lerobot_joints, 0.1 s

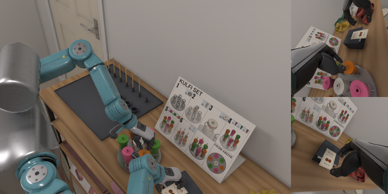R joints 100 76 -101 131 50 -71 75, 444 -318 150, 0 0 -100, 98 -19 0, 55, tips 15 12 124, 21 82 125, 4 82 126. L joints 113 -1 -113 97 65 -50 77, 454 -120 152, 2 0 -100, -81 58 -1, 5, tips 15 -32 125, 16 -61 125, 6 -44 73. Torso joints 337. Base. Camera 99 -749 1083, 37 65 -67, 87 -49 1
{"right_j1.pos": 99.5, "right_j2.pos": 75.7, "right_j3.pos": -100.9, "right_j4.pos": 131.2, "right_j5.pos": 50.0, "right_j6.pos": -71.0, "right_j7.pos": 74.6, "right_grip.pos": 57, "right_thumb_x.pos": 14.9, "right_thumb_y.pos": 11.9, "right_thumb_z.pos": 124.3, "right_index_x.pos": 20.8, "right_index_y.pos": 81.9, "right_index_z.pos": 125.1, "right_middle_x.pos": 4.0, "right_middle_y.pos": 82.2, "right_middle_z.pos": 125.7, "left_j1.pos": 112.9, "left_j2.pos": -0.7, "left_j3.pos": -113.1, "left_j4.pos": 96.5, "left_j5.pos": 64.7, "left_j6.pos": -50.2, "left_j7.pos": 77.0, "left_grip.pos": 6, "left_thumb_x.pos": 14.9, "left_thumb_y.pos": -32.1, "left_thumb_z.pos": 124.6, "left_index_x.pos": 15.6, "left_index_y.pos": -61.2, "left_index_z.pos": 125.3, "left_middle_x.pos": 6.5, "left_middle_y.pos": -43.9, "left_middle_z.pos": 72.9, "t1.pos": 336.9, "forward.pos": 0.0, "left.pos": 0.0, "turn_left.pos": 0.0}

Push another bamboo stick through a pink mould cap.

{"right_j1.pos": 99.5, "right_j2.pos": 75.7, "right_j3.pos": -100.9, "right_j4.pos": 131.2, "right_j5.pos": 50.0, "right_j6.pos": -71.0, "right_j7.pos": 74.6, "right_grip.pos": 58, "right_thumb_x.pos": 15.1, "right_thumb_y.pos": 11.7, "right_thumb_z.pos": 124.3, "right_index_x.pos": 20.7, "right_index_y.pos": 81.9, "right_index_z.pos": 125.1, "right_middle_x.pos": 4.0, "right_middle_y.pos": 82.1, "right_middle_z.pos": 125.7, "left_j1.pos": 113.4, "left_j2.pos": -0.5, "left_j3.pos": -112.7, "left_j4.pos": 96.6, "left_j5.pos": 65.4, "left_j6.pos": -50.4, "left_j7.pos": 76.5, "left_grip.pos": 6, "left_thumb_x.pos": 15.0, "left_thumb_y.pos": -32.3, "left_thumb_z.pos": 124.6, "left_index_x.pos": 15.6, "left_index_y.pos": -60.2, "left_index_z.pos": 125.3, "left_middle_x.pos": 6.5, "left_middle_y.pos": -43.9, "left_middle_z.pos": 73.9, "t1.pos": 336.9, "forward.pos": 0.1, "left.pos": 0.1, "turn_left.pos": 0.0}
